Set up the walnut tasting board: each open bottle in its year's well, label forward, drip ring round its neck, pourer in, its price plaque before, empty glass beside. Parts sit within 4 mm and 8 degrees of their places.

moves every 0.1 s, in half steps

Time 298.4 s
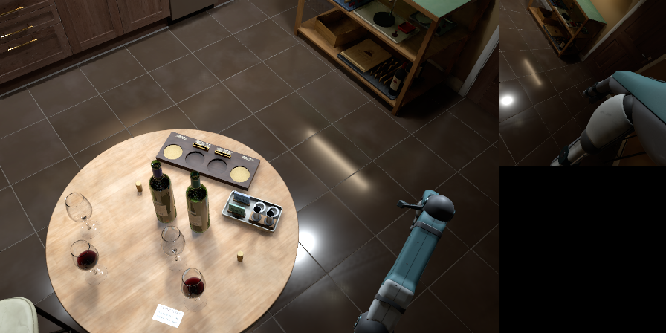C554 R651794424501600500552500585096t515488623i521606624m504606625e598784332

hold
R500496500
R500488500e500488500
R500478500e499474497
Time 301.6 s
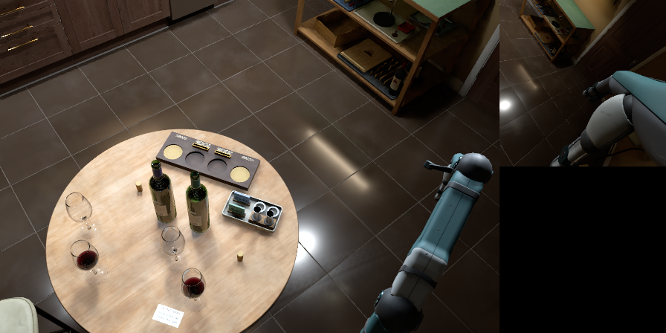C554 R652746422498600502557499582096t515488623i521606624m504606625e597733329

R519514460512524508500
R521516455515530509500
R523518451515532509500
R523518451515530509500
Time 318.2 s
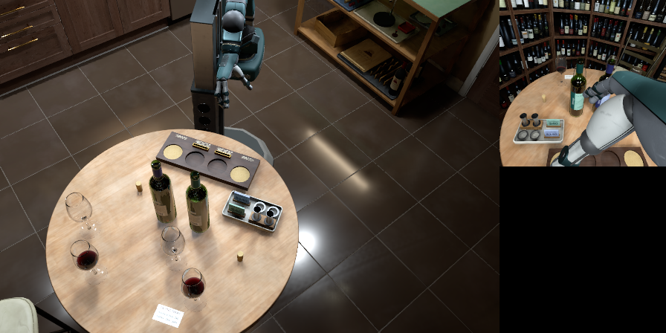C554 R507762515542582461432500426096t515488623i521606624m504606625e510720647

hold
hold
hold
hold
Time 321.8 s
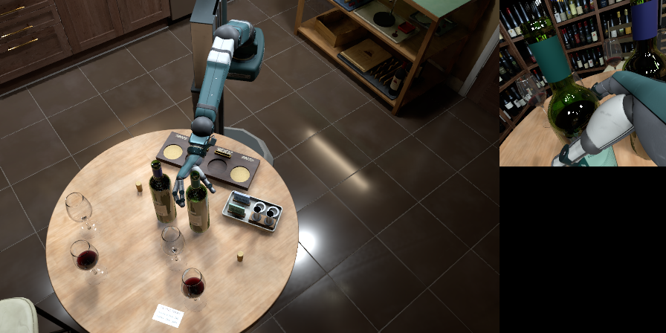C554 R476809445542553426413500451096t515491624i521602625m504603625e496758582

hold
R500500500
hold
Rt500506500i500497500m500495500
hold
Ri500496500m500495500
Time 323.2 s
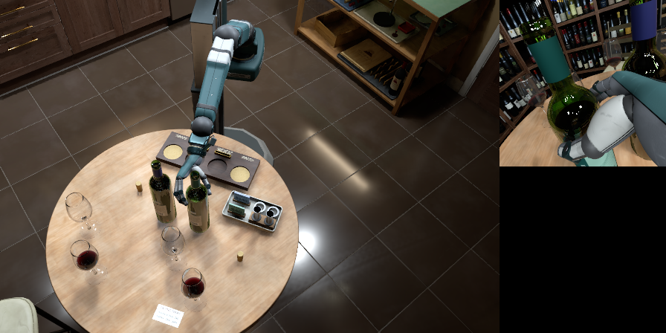C554 R476809445542553426413500451067t515507624i521589626m504589625e496758582

Rt500499500i500496500
Rt500505500i500498500m500498500
Rt501517499i500491500m500493499
Rt502529497i500484500m500490499
Rt502532495i499481499m500489499
Rt502532494i499480498m500487498
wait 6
R497498501
R496498503
hold
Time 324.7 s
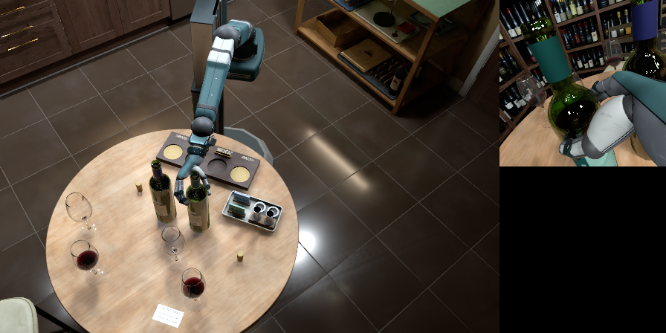C554 R476809445542553426413500451063t515509624i521587625m504588625e496758582

hold
hold
R497492501
R497486501
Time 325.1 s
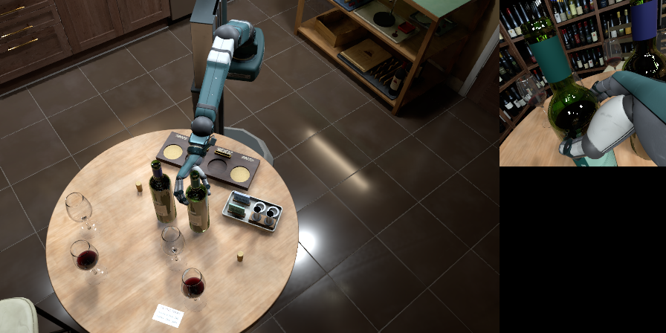C554 R476809445542553426413500451063t515509624i521587625m504588625e496758582

R497476501
R499464502
R500454504
R500452509
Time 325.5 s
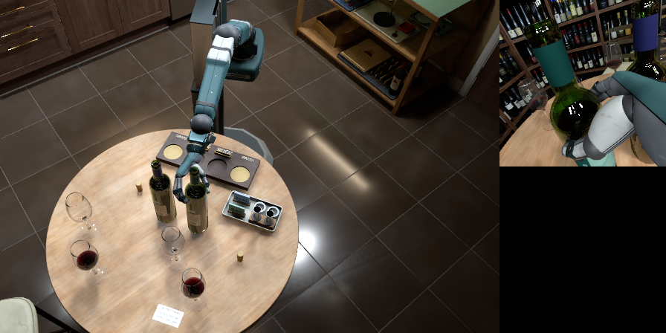C554 R475805445542553426413501451063t511509624i520587625m503588625e496756583

R501452516t508531495
R502456523
R505464536
R509470546
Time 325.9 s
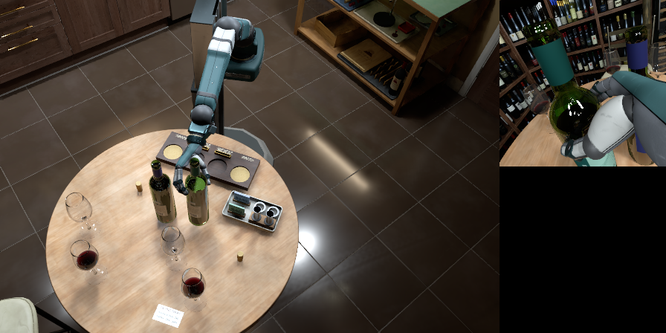C554 R476797449542553426413500451063t512509624i520587625m503588625e497750587

R511478561
R514484573
R517488585
R520490593
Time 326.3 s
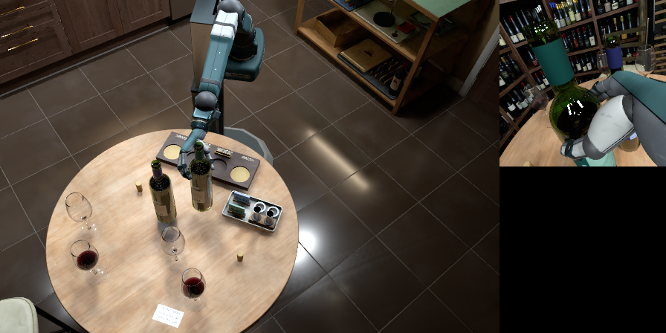C554 R479795463541553426413500451063t512509624i520587625m503588625e499739599

R523492601t508532495
R523494606
R523496606
R523496601
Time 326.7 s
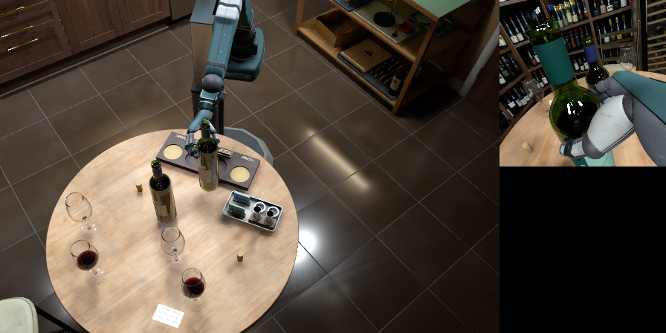C554 R483795485541553426412500452063t514509624i520587625m503587625e503728616

R521498592
R520500580
R516502565500500500500
R513504552
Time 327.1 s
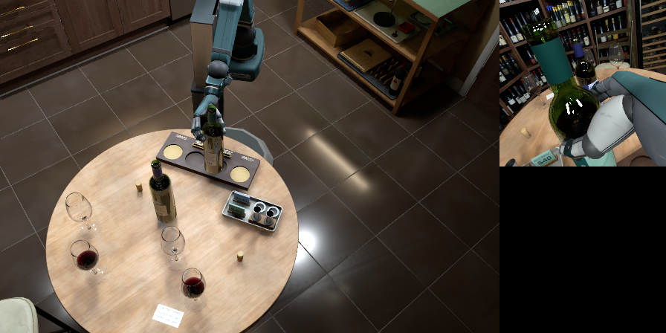C554 R487796502541553426412500452063t514509624i520587625m503587625e506723629

R511506538
R507510528
R505510518
R502510510
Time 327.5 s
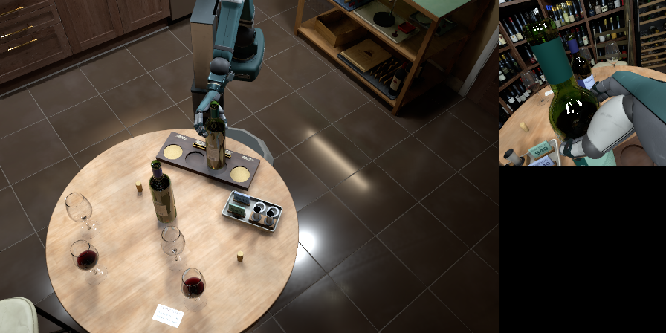C554 R488798508541553426412500452063t514509624i520587625m503587625e507722633

R502504505
hold
hold
hold
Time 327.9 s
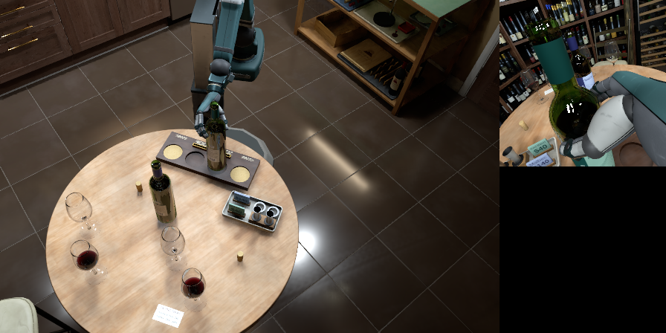C554 R488800508541553426412500452063t514509624i520587625m503587625e507722632

hold
hold
R501494503
hold
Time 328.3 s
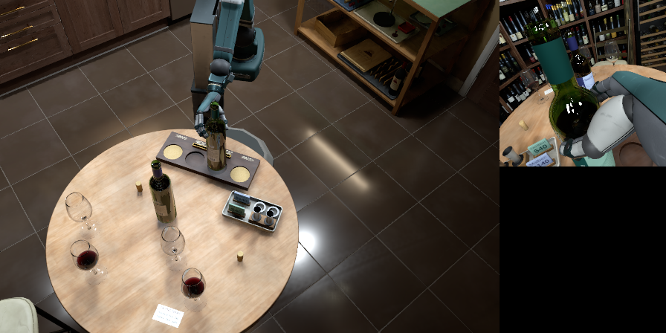C554 R488800508541553426412500452063t514509624i520587625m503587625e507722632

hold
R502500501
R502506501
R502512501
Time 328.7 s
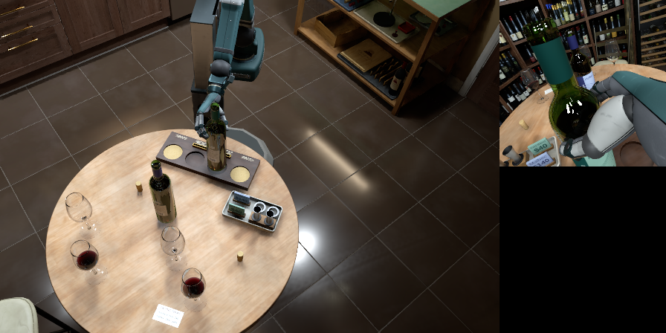C554 R489801508541553426413500451063t514509624i520587625m503587625e506722631

R501512503500500500500
R501512503
R502514501
R503512495500498500500
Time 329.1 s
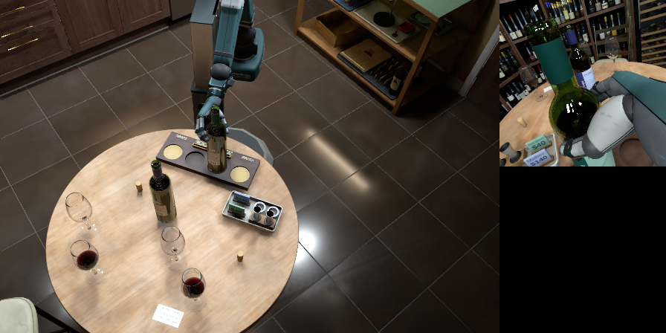C554 R489805508541553426413500451063t514509624i520587625m503587625e506723628

R504510491
R504504495
R502502501
hold
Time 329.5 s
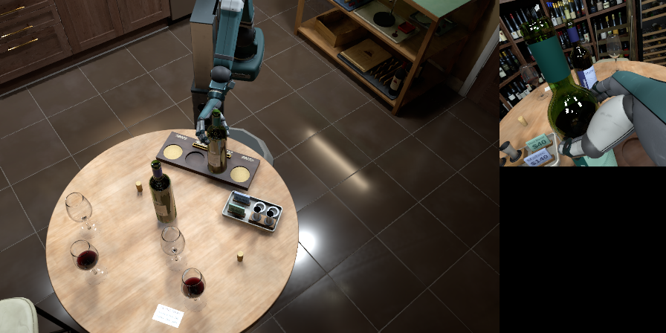C554 R489806507542553426413500451063t516509625i521587625m504587625e506724626

hold
R499496502500500500500
hold
Rt503532494m501488499
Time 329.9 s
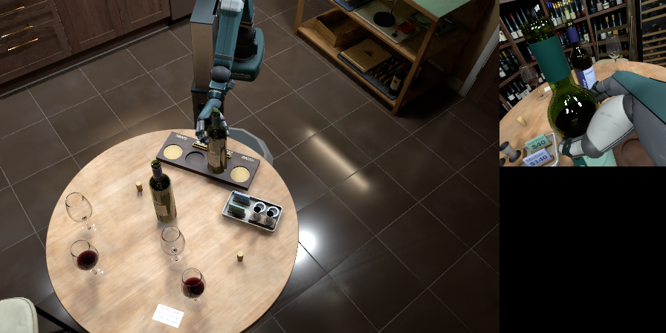C554 R489806507542553426413499451063t517509625i521587625m504587625e506724626

R502496501
R503500499t502527496i499484499m501490499
Rt501512499i500493500m500496500
Rt500499500i500501500m500501500
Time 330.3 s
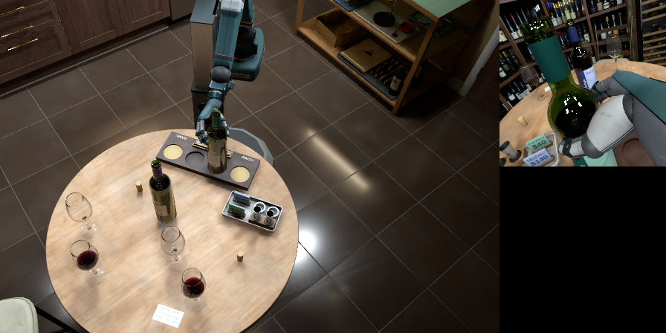C554 R489806506542553426413500451064t516508625i521587625m504587625e506724626

Rt500497500i500503500m500503500
Rt501496500i500505500m500505500
Rt500485499i500514500m500514500
Rt500487499i500510500m500511500
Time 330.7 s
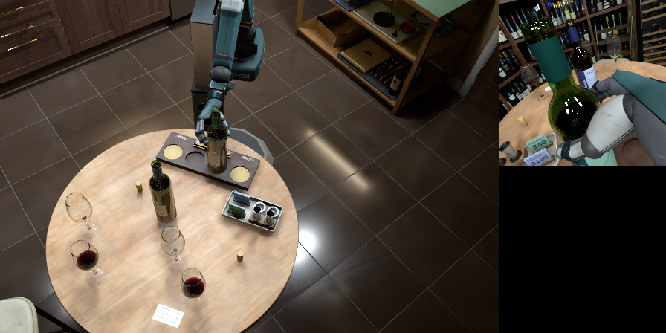C554 R489806506542553426413500451076t516503625i521594626m504593625e506724626

Rt499492500i500504500m500505500
hold
hold
Rt500501500
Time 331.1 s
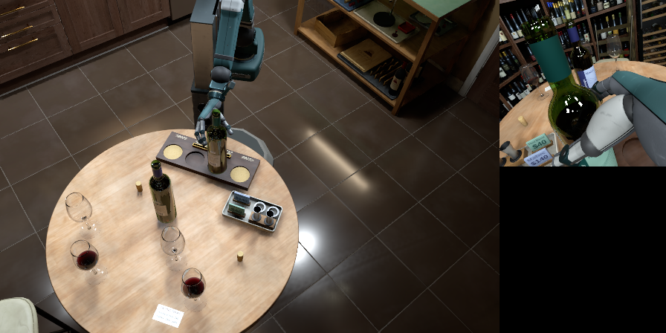C554 R489806506542553426413500451089t516495624i521598626m504599625e506724626

hold
hold
R500502500
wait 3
R491490514500502500500t500493499i500508498m500508500
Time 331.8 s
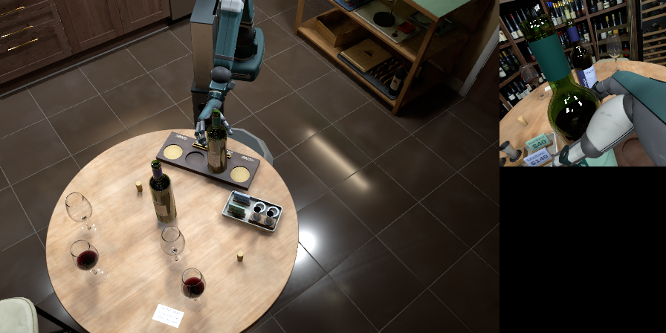C554 R489807506542553426413500451089t516495624i521598626m504599625e506724626

R481480531500506500500
R472466551500508500500
R465456561500510500500
R457452550502512501500
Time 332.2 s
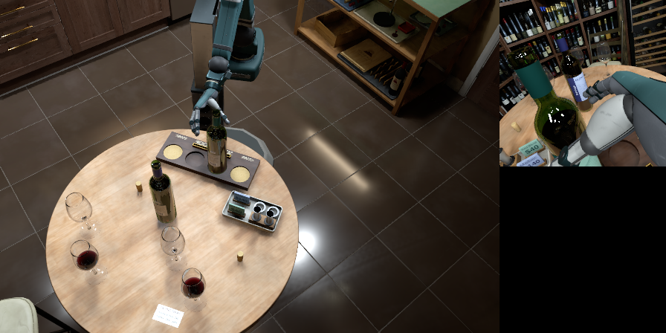C554 R484800516538553424410500455096t515488623i521606624m504606625e507721637

R446454530503512499500
R435454503503514499500
R423456480503514499500
R419470456502512501500
